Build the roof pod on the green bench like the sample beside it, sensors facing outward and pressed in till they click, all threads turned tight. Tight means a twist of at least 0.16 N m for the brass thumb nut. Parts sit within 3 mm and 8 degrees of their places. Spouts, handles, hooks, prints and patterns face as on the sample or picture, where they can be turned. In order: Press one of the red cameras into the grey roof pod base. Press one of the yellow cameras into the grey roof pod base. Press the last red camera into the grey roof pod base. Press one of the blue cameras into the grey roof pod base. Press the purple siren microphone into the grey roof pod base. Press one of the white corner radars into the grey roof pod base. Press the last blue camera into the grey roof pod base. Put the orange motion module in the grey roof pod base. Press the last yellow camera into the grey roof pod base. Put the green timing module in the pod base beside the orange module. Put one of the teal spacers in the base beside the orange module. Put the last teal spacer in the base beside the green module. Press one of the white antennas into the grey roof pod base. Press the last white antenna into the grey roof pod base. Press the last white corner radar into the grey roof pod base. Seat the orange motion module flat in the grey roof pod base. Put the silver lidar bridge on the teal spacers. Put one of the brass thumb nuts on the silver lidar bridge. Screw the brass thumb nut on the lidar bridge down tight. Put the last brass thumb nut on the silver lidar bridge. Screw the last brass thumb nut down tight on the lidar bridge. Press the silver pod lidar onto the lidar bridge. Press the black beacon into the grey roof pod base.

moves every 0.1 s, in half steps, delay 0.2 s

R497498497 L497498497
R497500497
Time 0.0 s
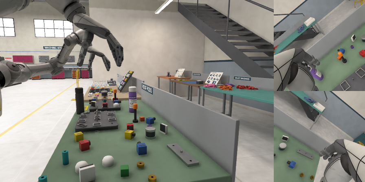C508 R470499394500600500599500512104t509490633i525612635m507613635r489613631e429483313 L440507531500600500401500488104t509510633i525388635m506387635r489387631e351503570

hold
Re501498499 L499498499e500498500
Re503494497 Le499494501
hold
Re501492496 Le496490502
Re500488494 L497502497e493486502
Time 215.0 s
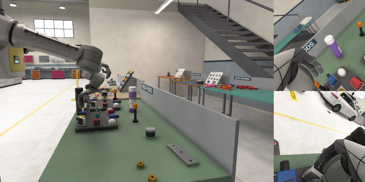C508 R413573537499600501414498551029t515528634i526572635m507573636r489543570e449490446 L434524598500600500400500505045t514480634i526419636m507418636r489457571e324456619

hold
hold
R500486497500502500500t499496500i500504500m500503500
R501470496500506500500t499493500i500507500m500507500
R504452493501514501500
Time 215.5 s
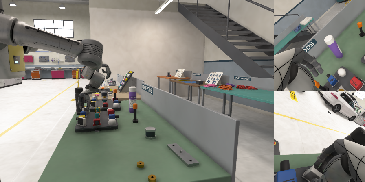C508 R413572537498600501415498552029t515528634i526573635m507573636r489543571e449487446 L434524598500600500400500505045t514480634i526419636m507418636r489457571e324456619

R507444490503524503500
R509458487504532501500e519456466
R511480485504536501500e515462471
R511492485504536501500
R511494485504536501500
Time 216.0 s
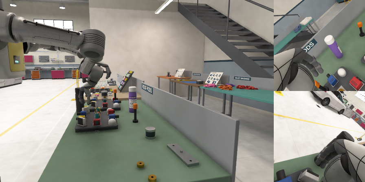C508 R415562535498600503427497568041t514522634i526579635m507580636r489543571e453478440 L434524598500600500400500505045t514480634i526419636m507418636r489457571e324456619

R509494484504538501500
R509496484506538503500
R509496484507538501500
R509494484506538500500
R511494485504538498500
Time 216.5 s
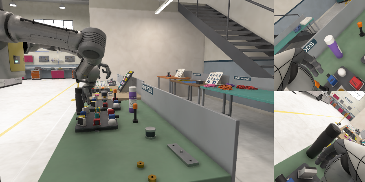C508 R419560531499600508457492590041t514522634i526579635m507580636r489543571e456485425 L434524598500600500400500505045t514480634i526419636m507418636r489457571e324456619

R509496487504538498500
R511496488507538498500
R511494485505538497500
R511494485504538498500
R509496487504538498500
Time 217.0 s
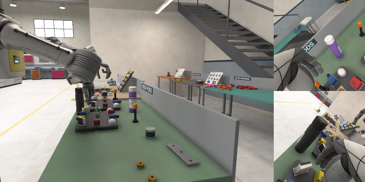C508 R422559529503599512488488599041t514522634i526579635m507580636r489543571e451501415 L434524598500600500400500505045t514480634i526419636m507418636r489457571e324456619

R509496487504538496500
R509496487504538496500
R509496487504538496500
R506496487503538497500
R508496488501538496500
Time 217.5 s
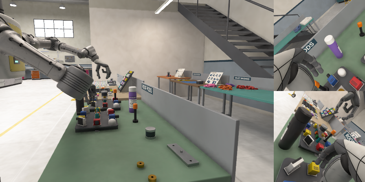C508 R425557525510599514527484595041t514522634i526579635m507580636r489543571e441520410 L434524598500600500400500505045t514480634i526419636m507418636r489457571e324456619

R509498487501536496500e477532517
R508498488503536494500e477528520
R508500488503538494500e475530526
R508500488500538494500
R508502488500538494500
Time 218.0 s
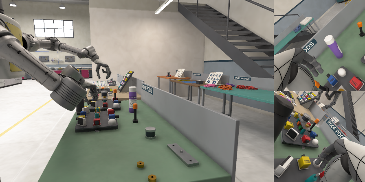C508 R428557523517598512554480582041t514522634i526579635m507580636r489543571e436527412 L434524598500600500400500505045t514480634i526419636m507418636r489457571e324456619

R509502490500538494500
R508502488500538494500
R508500488500538494500e475516537
R509500490498538496500e478514539
R511502488497538495500e477514541
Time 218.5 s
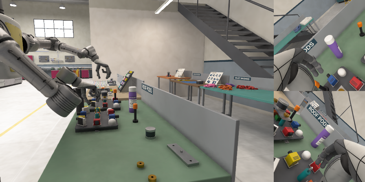C508 R432557519525597506581476554041t514522634i526579635m507580636r489543571e427536421 L434524598500600500400500505045t514480634i526419636m507418636r489457571e324456619

R509506490497536495500
R508522491498534496500
R508538491498530496500
R505540491498522496500
R503532494500514497500
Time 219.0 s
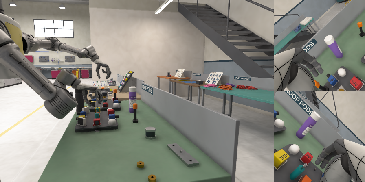C508 R435561516528596497593474527041t514522634i526579635m507580636r489543571e421540428 L434524598500600500400500505045t514480634i526419636m507418636r489457571e324456619

R500518497
hold
hold
hold
R501510499500502500500t501504500i500497500m500496500
R506522500500504497500t501505500i500496500m500494500e500500503
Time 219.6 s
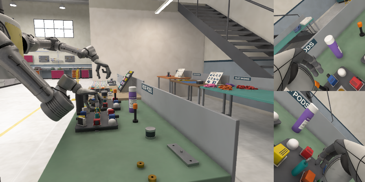C508 R435567516529595494594472519041t514522634i526579635m507580636r489543571e416543430 L434524598500600500400500505045t514480634i526419636m507418636r489457571e324456619

R508530500t501505500i500496500
R508530500t501504500i500496500m500494500
R506524500i500496500m500494500
R504514498t500503500i500496500m500494500
R501506499t500503500i500496500m500494499
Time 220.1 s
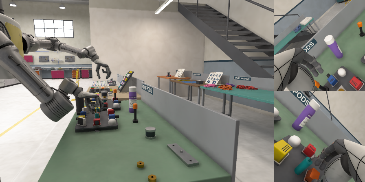C508 R437573516530595493594471518028t515528634i526574635m507572636r489543571e415544429 L434524598500600500400500505045t514480634i526419636m507418636r489457571e324456619

Rt500499500i500495500m500499499
Ri500495500
Ri500495500
Rt501505499i500500499m499498499
Rt501511498i499499499m499496499r500501498
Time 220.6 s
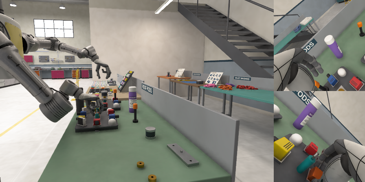C508 R438575516530595493594471518025t515528634i526568636m507569635r489543571e415544429 L434524598500600500400500505045t514480634i526419636m507418636r489457571e324456619

Rt501514497i499497499m500494499r500500497
Rt501512498i499495499r500500497
Rt501511498m500494498r500500497
Rt501511497r500500497
Rt501511497r500501497
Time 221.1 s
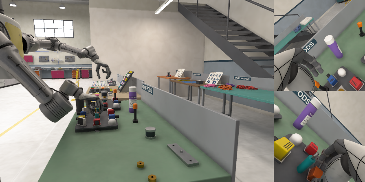C508 R438575516530595493594471518022t515530634i526568635m507568635r489543568e415544429 L434524598500600500400500505045t514480634i526419636m507418636r489457571e324456619

R500494497500500503500t501511497r500501497
R500488497500500506500t501511497r500501497
R501486499498500511500t500511497r500501497
R503486500497500519500t500511497
R503490500496498523500t500511498r500501498e509490508
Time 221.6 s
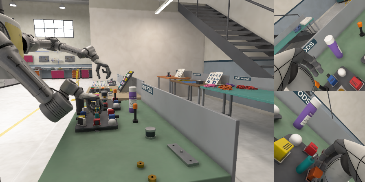C508 R438573516527596493595475518022t515530634i526568635m507568635r489545563e416544429 L434524598500600500400500505045t514480634i526419636m507418636r489457571e324456619

R504492498496498526500t500511498r500501499
R505494497494498524500t500511497r500501499
R504496498497498521500t500511497
R501498499499500513500t500511497
Rt500511497
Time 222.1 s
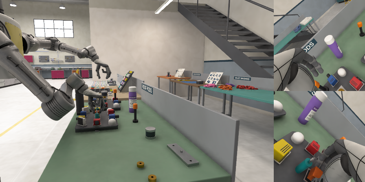C508 R438572516506599488598497520022t515530634i526568635m507568635r489546560e417542431 L434524598500600500400500505045t514480634i526419636m507418636r489457571e324456619

Rt500511497
Rt500511497m500494497
R499498499499500499500t500511497
R500500497498498496500t500511498
R501504499497498495500t500511498
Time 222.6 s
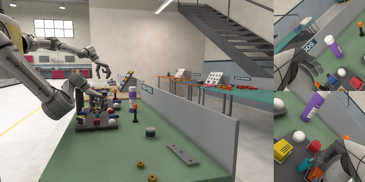C508 R438572516502599488598500520022t515530634i526568635m507568635r489546560e417542431 L434524598500600500400500505045t514480634i526419636m507418636r489457571e324456619

R500508497t500511498
R499510499t500511497m499494498
R499512499t500511497
R499512499t500511497
R498508496t500511497
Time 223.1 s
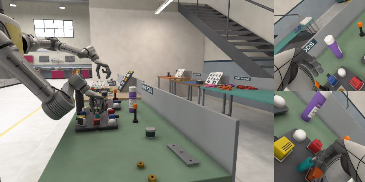C508 R439575517505599486598498521022t515530634i526568635m507568635r489546560e416543431 L434524598500600500400500505045t514480634i526419636m507418636r489457571e324456619

Rt500511497
Rt500511498
Rt500511498
Rt500508498i500497499m500495498
Rt500503499i500499499m500498499
Rt500500499i500501500m500501500
R499498499t500499500
Ri500501500m500501500
Rt500499500i500501500m500501500
Rt500497500i500503500m500503500
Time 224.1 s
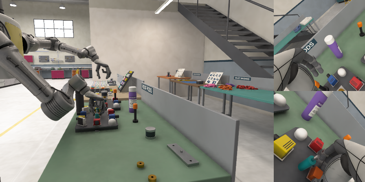C508 R439576516505599486598498521025t515529634i526569635m507569635r489546560e416543431 L434524598500600500400500505045t514480634i526419636m507418636r489457571e324456619

Rt499495500i500507500m500507500r500499503
Rt499497500m500506500r500499506e528478501
Rt500499500r500499506e561452501
Rr500499506e575434503
Rr500499505e573428509
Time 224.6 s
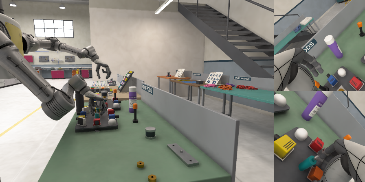C508 R438576517505599486598498521035t514524634i526576635m507576635r489545563e418541431 L434524598500600500400500505045t514480634i526419636m507418636r489457571e324456619

Rr500499504e567422515
Re563416519
Re557414524
Re541430523
hold
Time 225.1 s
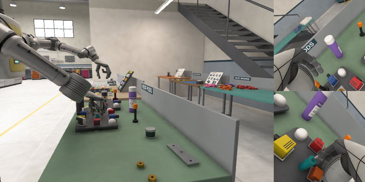C508 R439576516506599486598497521036t514525634i526577635m507577635r489544571e440517434 L434524598500600500400500505045t514480634i526419636m507418636r489457571e324456619

hold
hold
Rt500498501i500503501m500498499
Rt498490502i498513503m499487491
Rt496478501i496525501m499474473
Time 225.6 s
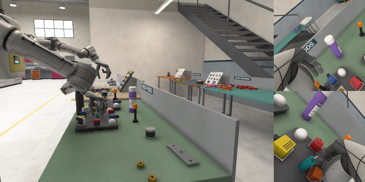C508 R439576516505599486598498521036t514524634i526577635m507576635r489544571e442513435 L434524598500600500400500505045t514480634i526419636m507418636r489457571e324456619

Rt495471499i492528498m500477459
Rt497476497i494521496m501486462
Ri495510497m501495478
hold
Rm500500494
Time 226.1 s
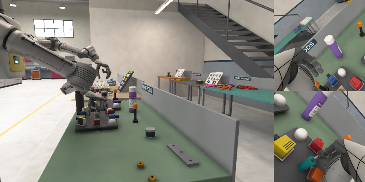C508 R439576516505599486598498521070t509492634i518610635m506548589r489544571e442513435 L434524598500600500400500505045t514480634i526419636m507418636r489457571e324456619

hold
Rt501503501i500497501
R503490494t501507501i500491502
R507478490t502510500i500488501
R517460478t502510500i500488500e520474480
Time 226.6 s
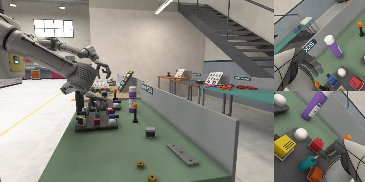C508 R439576516505599486598498521073t509490633i516611634m506547581r489544571e442513435 L434524598500600500400500505045t514480634i526419636m507418636r489457571e324456619

R533446463t502510500i500489497e529462462
R548438446501498501500t502510498i500490494e535456440
R559440434t502510494e534454423
R567458428503498500500t502508493i500496495e528458412
R572482422503498500500i500496495e517466406
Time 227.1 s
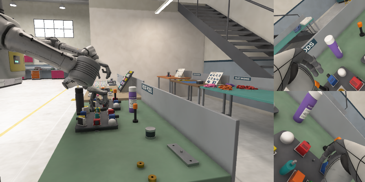C508 R446565509505599487598498521046t511507633i517591632m506547581r489544571e448506426 L434524598500600500400500505045t514480634i526419636m507418636r489457571e324456619

R575500419503498503500t501504495i500496496e509474403
R576508418t500502500i500497500m500500499e502476405
R576512418503498500500t500499501i499500500e496478408
R575514419503498500500t500501498e491480414
R573514418503498500500t500502500i500498499e488480420
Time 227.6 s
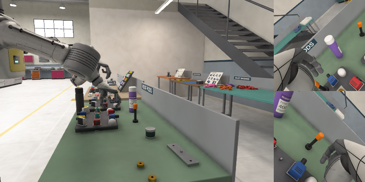C508 R468561487503599490597499523033t514516626i517584626m506547580r489544571e452496396 L434524598500600500400500505045t514480634i526419636m507418636r489457571e324456619

R573512418504500501500t500499500i500501500m500500501e486478426
R573512418504500501500t500501500i501499500e483480432
R576512418503498500500t500504499i501496499m500500499r500500499e482480439
R576512418503498500500t500508498i501492498m500500496r500500497e483482447
R575512419504498501500t500499499i499502500m501500500r500500501e483484453
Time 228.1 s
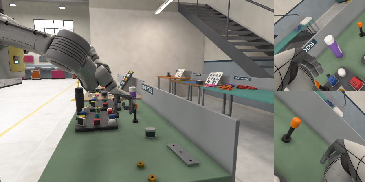C508 R488565465502600492597500525032t514517625i516583626m506547580r489544571e448490376 L434524598500600500400500505045t514480634i526419636m507418636r489457571e324456619

R575512419m500500502e483484458
R575512419503498500500e487488470
R575512419503498500500e490490478
R575512419503500500500e490490481
R573512421506500500500e495496490
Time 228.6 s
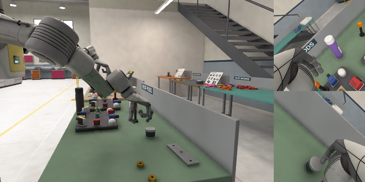C508 R507568446501600494596500527032t514517624i516584625m507547580r489544572e445486367 L434524598500600500400500505045t514480634i526419636m507418636r489457571e324456619

R575510419e500494497
R575512419503498500500
R573514421503498500500
R569514425503498500500
R561518431
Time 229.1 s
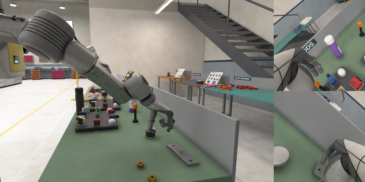C508 R528572425500600498596501528033t514517624i516584625m506547580r489544572e444483364 L434524598500600500400500505045t514480634i526419636m507418636r489457571e324456619

R547516448501500499500
R528514469
R513508485
hold
hold
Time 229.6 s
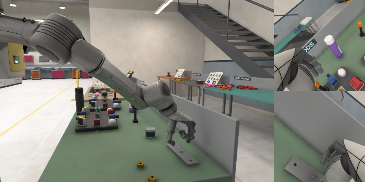C508 R543577409499600500596501529033t514517624i516584625m506547580r489544572e447484371 L434524598500600500400500505045t514480634i526419636m507418636r489457571e324455619

hold
R496498499
hold
R496508499
R496524502
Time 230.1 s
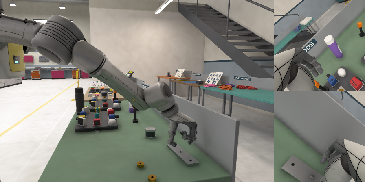C508 R544577409500600500596500529033t514517624i516584625m506547580r489544572e447485371 L434524598500600500400500505045t514480634i526419636m507418636r489457571e324455619

R496536502
R494540500e506526527
R496532502e506522527
R497520500
R496510499
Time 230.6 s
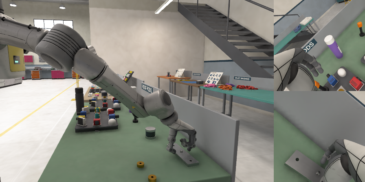C508 R543586409500600499596501529033t514517624i516584625m506547580r489544572e448489374 L434524598500600500400500505045t514480634i526419636m507418636r489457571e324456619

hold
R496502499
R497502497501500501500
hold
R496502499t500501500i501500500
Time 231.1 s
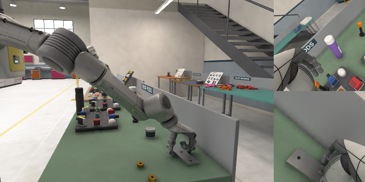C508 R543587409500600500596500529033t514517624i516584625m506547580r489544572e448491376 L434524598500600500400500505045t514480634i526419636m507418636r489457571e324455619

Rt500501499i500499499
Rt501504498i501496498
Rt501504499i501495499
Rt501504499i501495500
Rt499498501i500495501
Rt500499501i500499500
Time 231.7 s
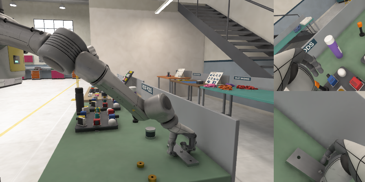C508 R543588409499600500596500529028t515520622i517581623m506547580r489544572e448491376 L434524598500600500400500505045t514480634i526419636m507418636r489457571e324455619

R496500499t500505500i501495498m500500498r500500498
Rt501512498i502490496m500500496r500500497
Rt501514498i502487496r500500497
R497500500t500512498m500500497r500500497
Rt501514496i502486496m500500497r500500497
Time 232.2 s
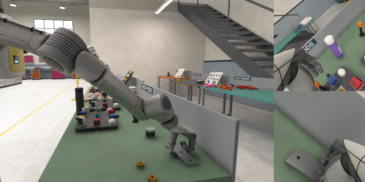C508 R543588409499600500596501529025t515521623i518577623m506547577r489544569e448491376 L434524598500600500400500505045t514480634i526419636m507418636r489457571e324455619

R497500500t501515496m500500497r500500497
Rt501515497m501500497r500501497
Rt501514497m501500497r500501497
Rt501514497m500500497r500501497
Rt501514497m500500497r500501497
Rt501514497m500500497r500501497
Rt501514497m500501498r500501498
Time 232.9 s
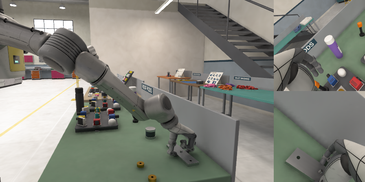C508 R543588409499600500596500529025t515521622i518576623m507547571r489545563e448491376 L434524598500600500400500505045t514480634i526419636m507418636r489457571e324455619

R496490502t501514497m500501498
R492478503t501514497m500501499
R480462517t501514497
R462446533500502500500t501514497
R446438548t501514497
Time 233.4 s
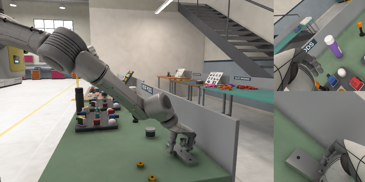C508 R543587409499600500596501529025t515521622i518577623m507548568r489546560e448490375 L434524598499600500400499505045t514480634i526419636m507418636r489457571e324455619

R434440559t501514497
R429452568t501514497
R426464571501502501500t501514497
R423476574t501514497e498498496
R422482575t501514497e505504507
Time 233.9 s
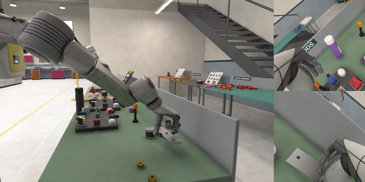C508 R527572425500600500596500528025t515521622i518577623m507548568r489546560e443484362 L434524598500600500400500505045t514480634i526419636m507418636r489457571e324455619

R421484577500502500500t501514497e508510515
R422486575t501514497e508512518
R423486574t501514497e511512523
R422486575500502503500t501514497e515514532
R422486575t501514497e515518535
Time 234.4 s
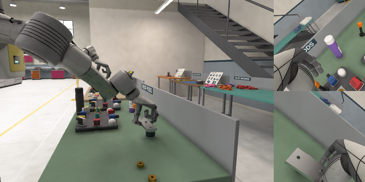C508 R509568443501600500597499526025t515521622i518577623m507548568r489546560e443486363 L434524598500600500400500505045t514480634i526419636m507418636r489457571e324456619

R422484575t501514498e515522540
R423484574501502501500t501514498e517522547
R423486574t501514497e519520554
R422486572t501514497e519520560
R422486575499502501500t501514497e518524567
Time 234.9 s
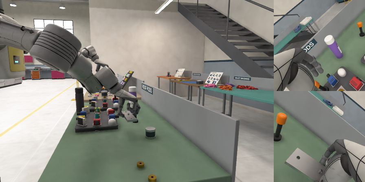C508 R488564463500600500597500524025t515521622i518577623m507548568r489546560e446491372 L434524598500600500400500505045t514480634i526419636m507418636r489457571e324456619

R423486574t501514497e515528573
R423484574t501514497e513526576
R422484572500500500500t501514497e510526582
R422486572500502500500t501514497e508524587
R422490572t501514497e504524592
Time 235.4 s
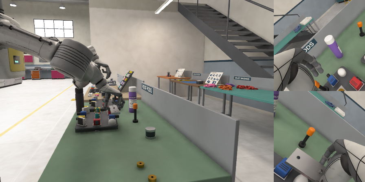C508 R468561483500600500597500522025t515521622i518577623m507548568r489546560e450497389 L434524598499600500400499505045t514480634i526419636m507418636r489457571e324456619

R423490574500502500500e498526595
R427496569e491526591
R434500562e486524584
R449504545e487520563
R468508527e488516540
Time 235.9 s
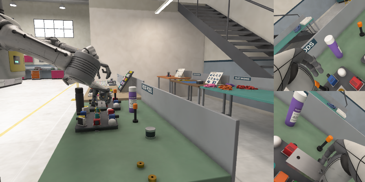C508 R446559505500600500598500520025t515521622i518577623m507548568r489546560e449506418 L434524598500600500400500505045t514480634i526419636m507418636r489457571e324455619

R484506512501502501500e493508520
hold
hold
R501502496501500499500
R501508493503502497500
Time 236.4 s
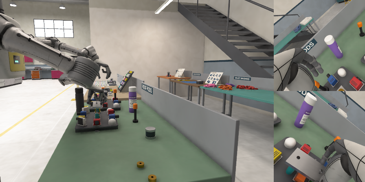C508 R439561511500600500598500520025t515521622i518577623m507548568r489546560e447508423 L434524598500600500400500505045t514480634i526419636m507418636r489457571e324456619

R500512494503502497500
R500514497
R499524499
R500534497
R498526496
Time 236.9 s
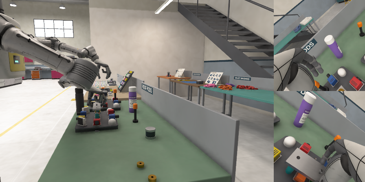C508 R440564510501600501598499519025t515521622i518577623m507548568r489546560e447510422 L434524598500600500400500505045t514480634i526419636m507418636r489457571e324456619

R498516496
hold
hold
hold
Rt501514498
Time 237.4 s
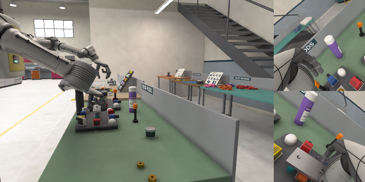C508 R440568511502600502598498519025t515521621i518576622m507548568r489546560e445512422 L434524598500600500400500505045t514480634i526419636m507418636r489457571e324456619

R498510496t501514498
R498494496t501514499e504492504
R497476497t501514499e509484505
R497460497t501515498e509482505
R497452497t501515497e509480505
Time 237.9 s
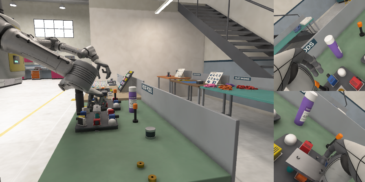C508 R440566511501600501598499519025t515521622i518576623m507548568r489546560e446511422 L434524598499600500400499505045t514480634i526419636m507418636r489457571e324456619

R497466497t501514497
Rt501514497
Rt501514497
Rt501514497
R500498497501500499500t501514497
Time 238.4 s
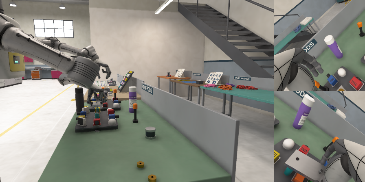C508 R440560510501600501598499519025t515521622i518577623m507548568r489546560e448508422 L434524598500600500400500505045t514480634i526419636m507418636r489457571e324456619

R500506497508500500500t501514497
R498514496517502502500t501514497
R498516496514502502500t501514497
R500516497t501514497
R500526500t501514497
